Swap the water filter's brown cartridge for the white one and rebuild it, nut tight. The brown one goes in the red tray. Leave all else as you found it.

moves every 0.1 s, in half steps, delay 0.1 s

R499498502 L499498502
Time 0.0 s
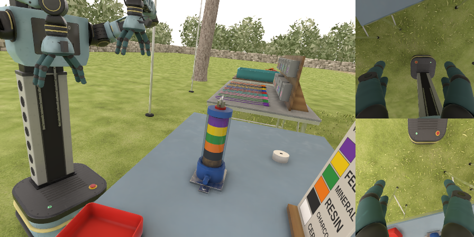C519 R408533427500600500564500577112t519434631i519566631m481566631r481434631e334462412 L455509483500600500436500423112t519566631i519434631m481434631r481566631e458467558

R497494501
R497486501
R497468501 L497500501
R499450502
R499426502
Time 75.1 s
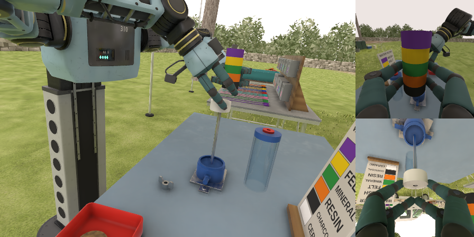C519 R529524374568573496506499600040t518473631i519529631m481506625r481493625e427483335 L539516410480500402402500520040t519529631i519472631m481472630r481528630e528489532

hold
R498516499e502500501
R497524501
R495548501
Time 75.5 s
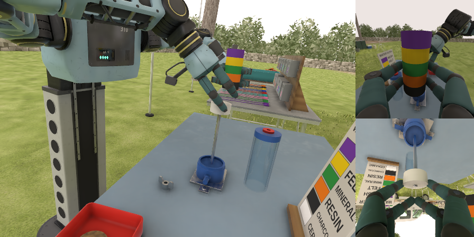C519 R529526374568573496506499600040t518473631i519529631m481506625r481493625e427483335 L540516410480500402402500520040t519529631i519472631m481472630r481528630e528489532

R497570501
R497586501
R497592501e508540498
R497594501e511538502 Lm500523493r500478494e502500497
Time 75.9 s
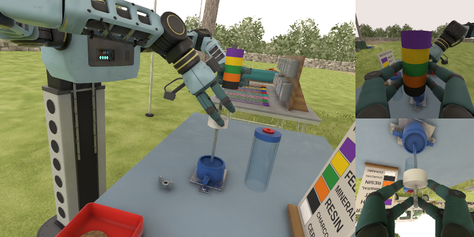C519 R529538374568573496506499600040t518473631i519529631m481506625r481493625e428489334 L540516410480500402402500520040t519529631i519472631m481472630r481528630e528489532

R496592500e512538503
R496590500
R497580501
R497562501
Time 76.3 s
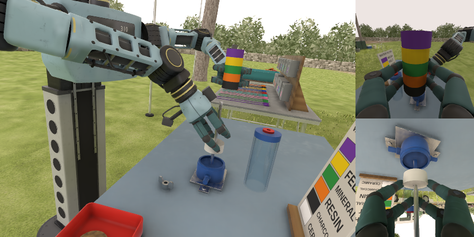C519 R529553374568573496506499600040t518473631i519529631m481506625r481493625e430496335 L540516410480500402402500520040t519529631i519472631m481472630r481528630e528489532

R497542501
R496522500
R497508501
hold
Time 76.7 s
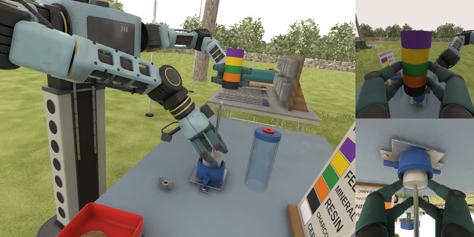C519 R529560374568573496506499600040t518473631i519529631m481506625r481493625e430499335 L540516410480500402402500520040t519529631i519472631m481472630r481528630e528489532

hold
R498504499
hold
R498500499
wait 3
R497498501
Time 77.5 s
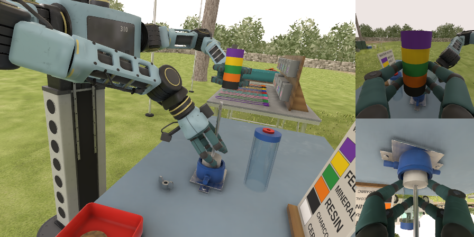C519 R529560374568573496506499600040t518473631i519529631m481506625r481493625e430499335 L540516410480500402402500520040t519529631i519472631m481472630r481528630e528489532

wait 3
Rt500517496i500473492
Rt500508498i500487497m500499499r500502499
R498500499t500499500i500501500m500501500r500499500
Rt500498500i500502500m500502500r500498500
Rt500496500i500504500m500504501r500495501
Rt500488500i500511500m500520504r500479504
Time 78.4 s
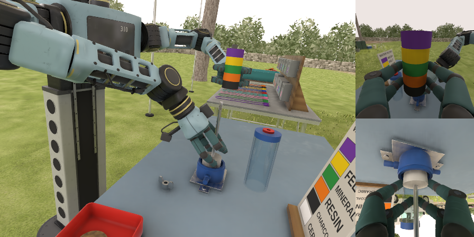C519 R529560374568573496506499600045t518471631i519532631m481508625r481492626e430499335 L540516410480500402402500520040t519529631i519472631m481472630r481528630e528489532

Rt500488500i500512500m500524505r500476505
R497498501t500494500i500506500m500523504r500478504
Rt500501500i500498500m500515502r500486502
Rt500502500i500496500m500509501r500492501
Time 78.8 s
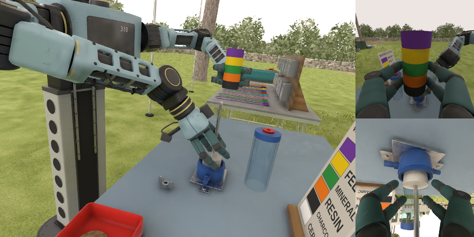C519 R529560374568573496506499600064t518461631i519541631m481530630r481470630e430499335 L540516410480500402402500520040t519529631i519472631m481472630r481528630e528489532

Rr500495501
R493498500 L495498492
R481494500r500498500 L490498482
R461486500 L484498465
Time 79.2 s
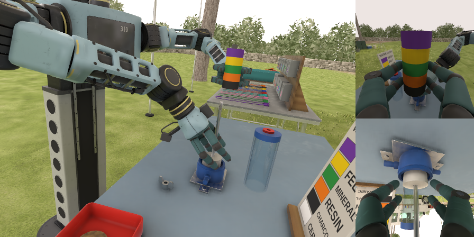C519 R529560374568573496506499600059t518463631i519538631m481536631r481464631e429499335 L539516409480500402402500520040t519529631i519472631m481472630r481528630e528489531

R439474501501502503500 L475498448
R430470496503508511500 L471498436
R433470488507516523500 L469498430
R444478480511522532500e487466495 L469498430
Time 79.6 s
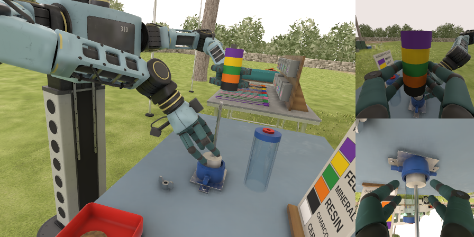C519 R519556374566575495509499600059t518463631i519538631m481536631r481463631e422497332 L536516400480500402402500520040t519529631i519472631m481472630r481528630e532490524

R455484478512526538500e500466500 L471498431
R461492476512528538500e508472502 L471496431
R465498477512528538500t500501500i500499500m500499500r500501500e516482505 L471496431
R466504475512528538500t500512500i500488500m500488500r500512500e515488507 L471496431
